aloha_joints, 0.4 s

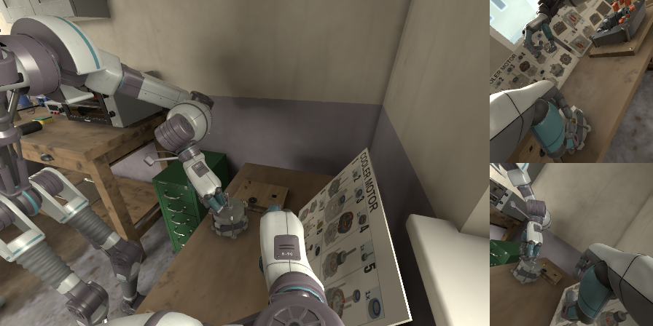R joints 76 30 -42 71 119 -80 -76, 771 -63 169, -9 56 -82, -14 81 57, 19, tips 24 31 133, 25 86 135, 8 54 93. L joints 68 50 -65 134 28 -78 42, 553 98 76, 7 15 -99, -86 50 1, 0, tips 24 -43 133, 27 -74 135, 9 -54 92. Torso joints 458. Base. Camera 811 -359 535, -27 82 -51, 96 28 -4
[1.185, 0.872, -1.142, 2.337, 0.490, -1.370, 0.732, 0.00, 0.024, -0.043, 0.133, 0.027, -0.074, 0.135, 0.009, -0.054, 0.092, 1.334, 0.521, -0.740, 1.247, 2.080, -1.396, -1.329, 0.16, 0.024, 0.031, 0.133, 0.025, 0.086, 0.135, 0.008, 0.054, 0.093, 0.458, 0.000, 0.000, 0.000]

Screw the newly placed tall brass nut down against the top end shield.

[1.158, 0.757, -1.137, 2.345, 0.326, -1.693, 1.026, 0.00, 0.024, -0.048, 0.134, 0.027, -0.071, 0.135, 0.009, -0.054, 0.092, 1.335, 0.521, -0.740, 1.249, 2.080, -1.395, -1.327, 0.16, 0.024, 0.030, 0.133, 0.025, 0.086, 0.135, 0.008, 0.055, 0.093, 0.458, 0.000, 0.000, 0.000]
